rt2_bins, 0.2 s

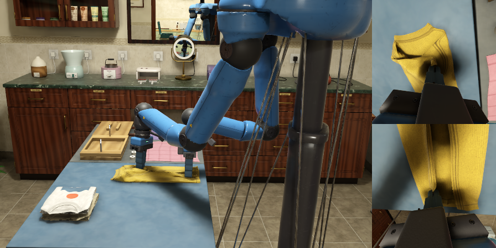R 305 -48 21, -4 22 -97, 34 -92 -22, 2. L 506 -32 29, 1 17 -99, -17 -97 -17, 3. Base. Camera -102 1226 644, 30 -91 -30, -95 -32 2

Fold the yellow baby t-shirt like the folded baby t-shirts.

0 128 128 128 128 129 128 210 128 128 128 128 128 128 211 128 128 128
